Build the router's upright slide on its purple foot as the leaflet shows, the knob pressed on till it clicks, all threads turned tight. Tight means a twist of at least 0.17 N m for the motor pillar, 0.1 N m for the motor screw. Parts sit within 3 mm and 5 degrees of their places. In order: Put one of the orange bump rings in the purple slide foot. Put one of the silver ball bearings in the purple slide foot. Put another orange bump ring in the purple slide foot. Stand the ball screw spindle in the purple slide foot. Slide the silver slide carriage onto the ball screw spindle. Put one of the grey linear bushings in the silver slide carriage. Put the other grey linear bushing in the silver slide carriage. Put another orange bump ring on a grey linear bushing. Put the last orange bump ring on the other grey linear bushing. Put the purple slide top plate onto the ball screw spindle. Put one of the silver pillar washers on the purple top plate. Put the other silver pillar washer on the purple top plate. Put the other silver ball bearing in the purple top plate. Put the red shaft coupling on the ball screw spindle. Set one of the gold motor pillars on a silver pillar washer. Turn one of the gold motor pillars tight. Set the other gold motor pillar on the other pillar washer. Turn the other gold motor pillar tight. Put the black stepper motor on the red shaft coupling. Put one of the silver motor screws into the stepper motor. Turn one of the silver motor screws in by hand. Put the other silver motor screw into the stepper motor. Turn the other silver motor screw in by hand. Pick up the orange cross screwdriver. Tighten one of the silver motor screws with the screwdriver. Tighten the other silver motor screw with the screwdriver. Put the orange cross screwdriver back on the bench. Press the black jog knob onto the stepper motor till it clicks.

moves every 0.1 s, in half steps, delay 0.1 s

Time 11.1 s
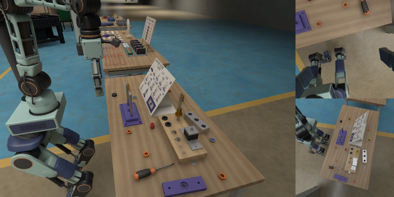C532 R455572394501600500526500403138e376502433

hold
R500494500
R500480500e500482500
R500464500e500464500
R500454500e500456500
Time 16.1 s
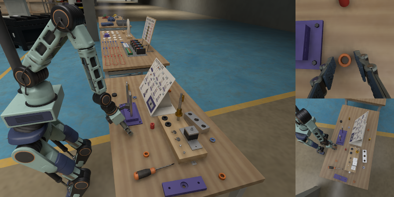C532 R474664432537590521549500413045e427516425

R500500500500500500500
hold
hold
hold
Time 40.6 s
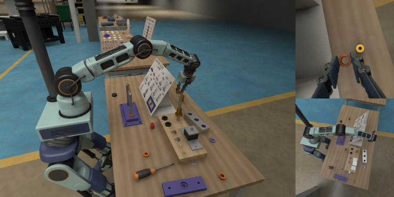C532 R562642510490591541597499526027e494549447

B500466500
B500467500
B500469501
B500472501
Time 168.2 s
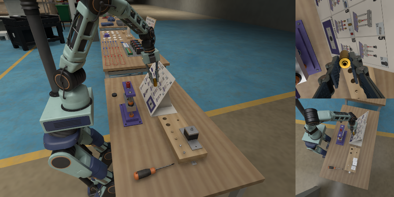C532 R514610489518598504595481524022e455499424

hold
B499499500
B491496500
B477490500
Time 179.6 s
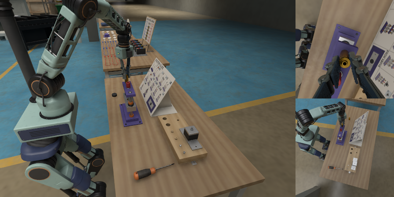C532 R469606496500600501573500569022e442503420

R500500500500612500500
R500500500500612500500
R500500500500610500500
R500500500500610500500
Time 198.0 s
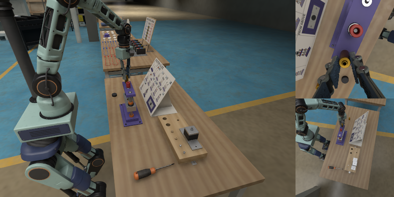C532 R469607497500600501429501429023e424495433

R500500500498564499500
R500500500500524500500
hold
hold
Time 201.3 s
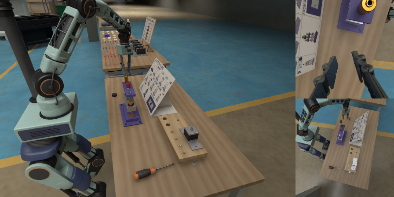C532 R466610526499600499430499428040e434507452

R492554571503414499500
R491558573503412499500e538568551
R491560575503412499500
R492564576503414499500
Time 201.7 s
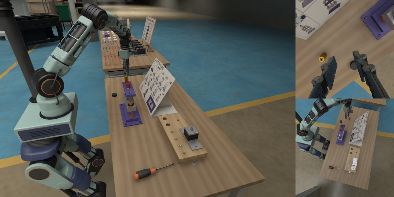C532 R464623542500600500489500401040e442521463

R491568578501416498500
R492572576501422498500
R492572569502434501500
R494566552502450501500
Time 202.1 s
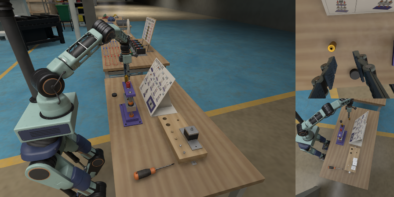C532 R462637558500600499548499413040e445540477

R497552530503468499500
R499528513504484497500
hold
hold
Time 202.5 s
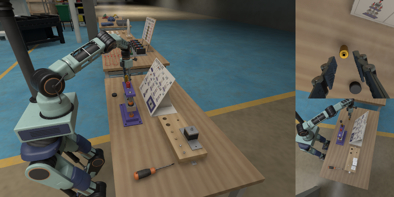C532 R462648566500600500570500429040e444552484

hold
hold
hold
R501498503
hold
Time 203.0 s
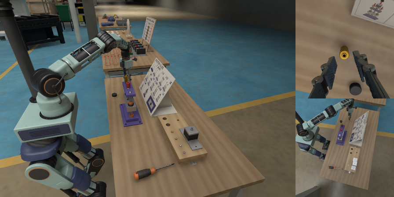C532 R462648566500600500570500429040e444552484

R500500500
hold
hold
R500516500
R499532502
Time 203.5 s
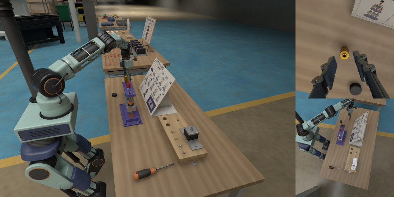C532 R462648566500600500570500429040e444552484

R499542502499502502500
R500540500
R500534500500500500500
R498524499
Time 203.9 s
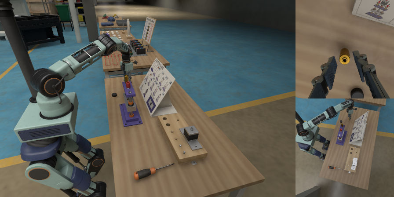C532 R462655566500600500569500428040e444557485

R498512499
R500504500
hold
R500500500500500500471
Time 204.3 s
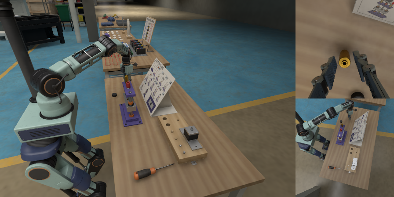C532 R462659566500600500570500428040e444558486

hold
hold
hold
hold
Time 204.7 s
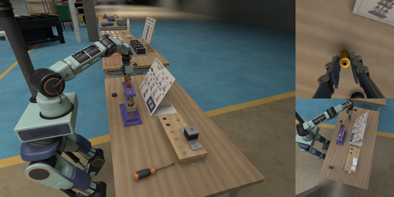C532 R462659566500600500570500428022e444558486

hold
hold
hold
R501474498500494500500e507488492
R502446497500486500500e508472486
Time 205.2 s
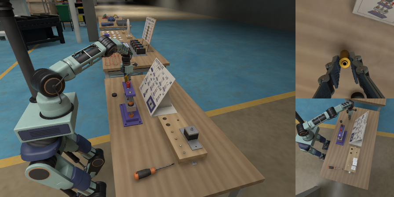C532 R462659566500600500570500429022e444558486

R508418486500470500500e510450474
R513406473500456500500e516438463
R519404458500446500500e524432449
R525412443499440502500
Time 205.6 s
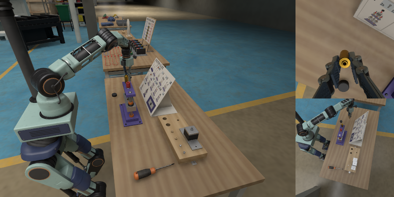C532 R463644563500600501583500445022e447548480

R531420432499432502500
R533428424499426502500
R537436417497420501500
R540442412497416501500
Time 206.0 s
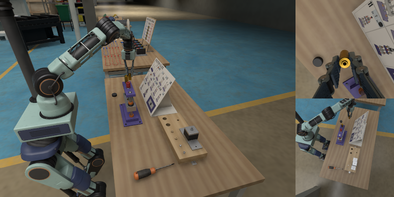C532 R470625547500600501600500499022e453534465

R541450410499414502500e531466412
R541452406500412500500e529472406
R541458406498412499500e525478409
R541460406497410501500
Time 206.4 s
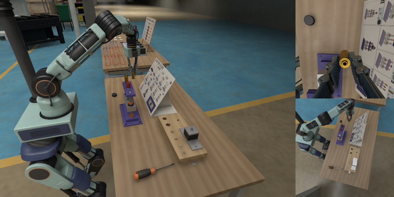C532 R477615529500600501585499552022e459525446

R539462405499412502500
R537464404499412502500
R532464401499414502500
R529464399497416501500e505498404
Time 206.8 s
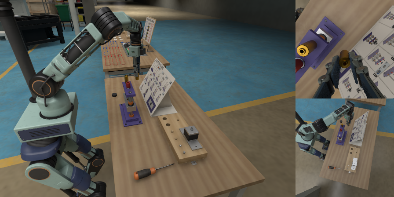C532 R486607509500600501535499594022e462521425

R523466396498420499500
R515472399499426502500
R499480403499434502500
R482488412497442501500
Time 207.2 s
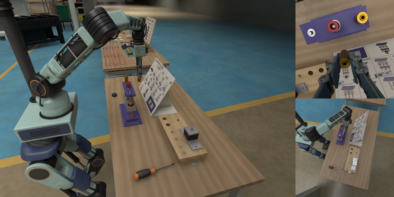C532 R490600487500600501476499597022e462520404

R458500424498450499500e479504422
R441512433499454502500
R445518447499464502500
R460518464499478502500
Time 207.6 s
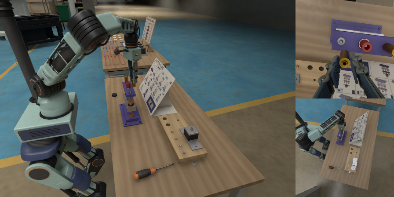C532 R481600468501600500437500578022e457521386

R481512485499490502500
hold
hold
hold
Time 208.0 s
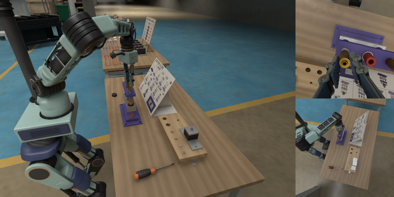C532 R477602465500600500432500573022e455522381

R497506501
R497514501
R499518502
R500516500
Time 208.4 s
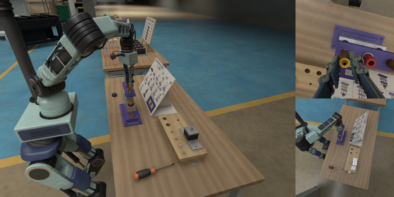C532 R477604465500600500432500574022e455522381

hold
hold
R499502502499546502500
R499502502499592502500
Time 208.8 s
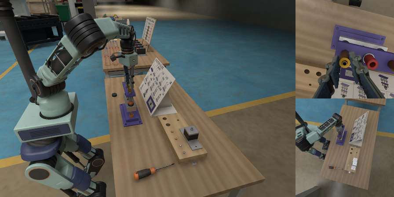C532 R477606465500600500435500576022e456522381

R499502502500610500500
R499502502500612500500e457448529
R499502502498610499500
R499502502498612499500
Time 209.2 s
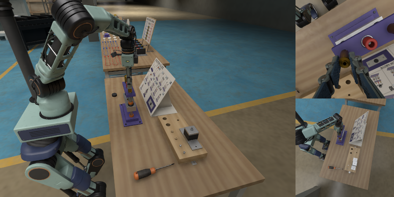C532 R477606465499600500511500599022e448512386

R499502502498612499500
R499502502498612499500e454460541
R499502502498610499500
R499502502500612500500
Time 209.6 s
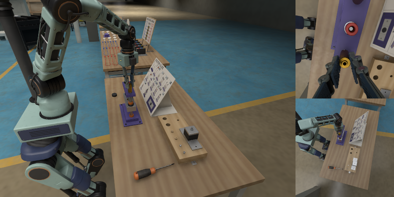C532 R477606465500600500581500558022e438502394

R499502502500610500500
R499502502498612499500
R499502502498610499500e470482538
R499500502500612500500
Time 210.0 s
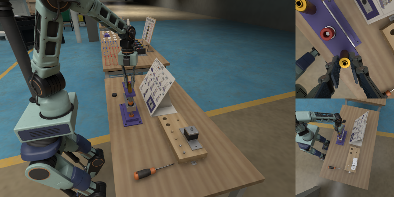C532 R477606465500600500598500479022e428496404

R499500502500610500500
R499500502500610500500
R499500502500610500500
R499500502500612500500
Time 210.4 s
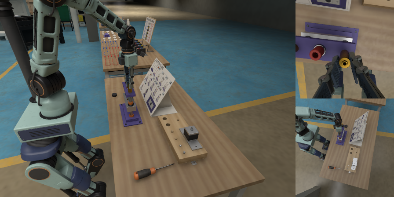C532 R477606465500600500551500414022e423493411

R499500502500610500500
R499500502500610500500e494498510
R499500502500612500500
R499500502500612500500
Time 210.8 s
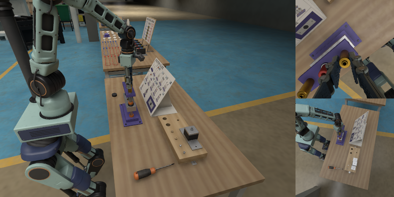C532 R477606465500600501481501402022e420492415

R499500502500610500500
R499500502499610502500
R499500502499612502500
R499500502500606500500
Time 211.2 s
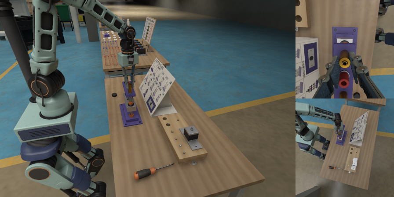C532 R477606465500600500409500458022e418491417

R499500502500564500500
R499500502500522500500
hold
hold
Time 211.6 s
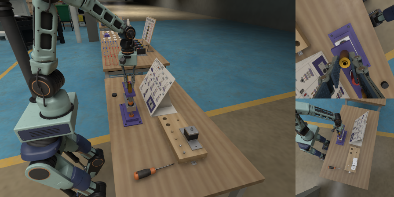C532 R477606465500600501400500496022e417491419

R499502502500498500511
R499502502500488500500
R500500500500450500500
R501498498500412500500e507502488
R501498498500392500500
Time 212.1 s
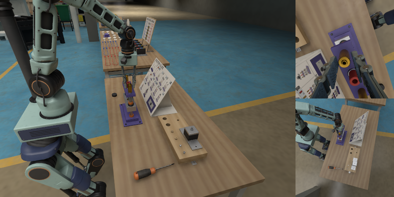C532 R477606465500600501402500481033e417491419

R501500498500388500500
R499502502500390500500
R498502499500390500500
R500500500500388500500e511504483
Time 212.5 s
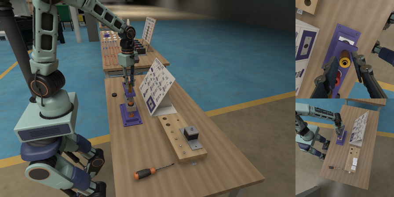C532 R477606465500600500446500416033e419492416

R500498500500390500500
R501500498500392500500
R500500500500388500500
R500500500499390502500e522508478
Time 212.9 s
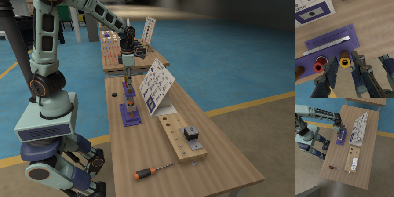C532 R477606465500600500526500403033e421492413

R500500500499392502500
R500500500500390500500
R500500500500388500500e525512468
R500500500500390500500
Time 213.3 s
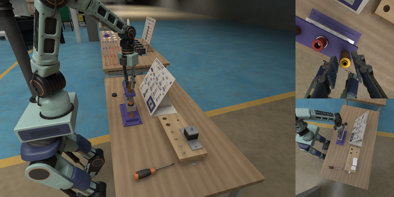C532 R477606465500600500589500454033e425494408

R502502501502390501500
R500502500502390501500e542524457
R500500500500390500500
R500500500500390500500
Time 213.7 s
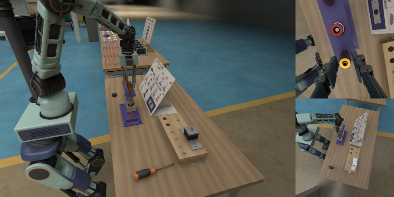C532 R477606465500600501594500534033e432498400

R500500500500392500500e549542456
R500500500500392500500
R500500500500390500500
R500502500500390500500
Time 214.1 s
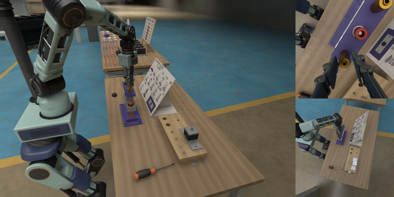C532 R477606465500600500538500592033e442506390

R500502500500392500500
R500500500500390500500
R499500502500396500478
R500500500500434500500e528536486
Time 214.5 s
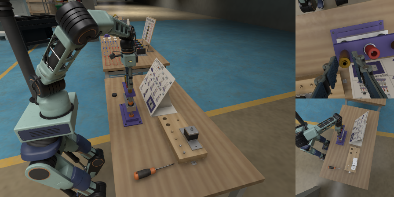C532 R477606465500600500458500591033e452517383

R500500500500482500500
R497500501500542500500
R497500501500588500500
R499500502499608502500
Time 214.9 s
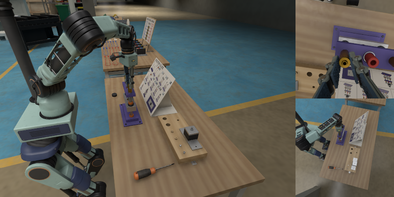C532 R477606465500600500444500583022e454520382

R499500502499612502500
R499500502500612500500
R497500501498610499500e455454537
R499500502498610499500
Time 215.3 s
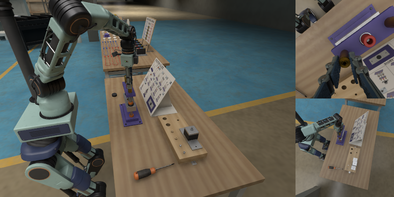C532 R477606465499600501522500597022e444508388

R499500502498610499500
R499502502498610499500
R499502502498610499500
R499502502500610500500e461476542
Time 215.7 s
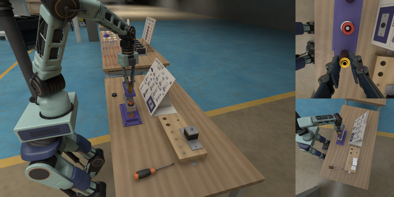C532 R477606465500600500587500549022e434499398

R499502502500610500500
R499502502500610500500
R499502502498610499500
R499502502498610499500e480490528
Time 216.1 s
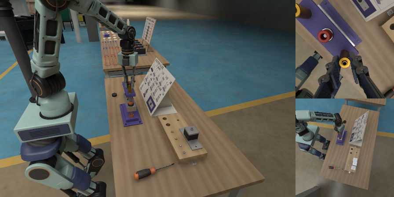C532 R477606465500600501595500469022e426495407

R499502502500610500500
R499500502500612500500
R499500502500612500500
R499500502500610500500
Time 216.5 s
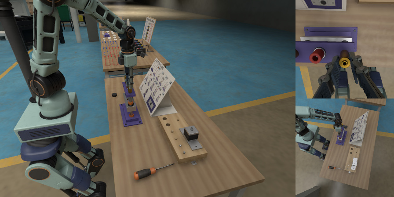C532 R477606465500600500541500409022e421493412

R499500502500608500500
R499500502500612500500
R499500502500610500500
R499500502500612500500e497500505
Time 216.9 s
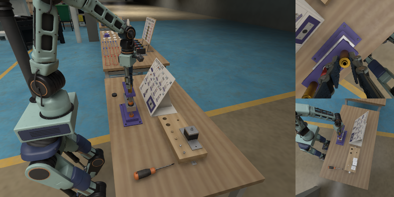C532 R477606465500600500461500408022e419492416

R500500500500612500500
R500502500500610500500
R499502502500602500500
R499500502500564500500
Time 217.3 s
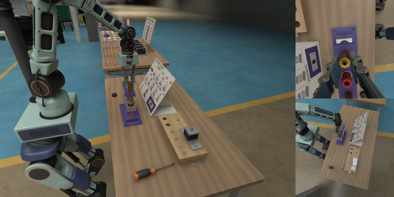C532 R477606465500600500405500468022e418492418

R499500502500524500500
hold
hold
R499500502500498500511
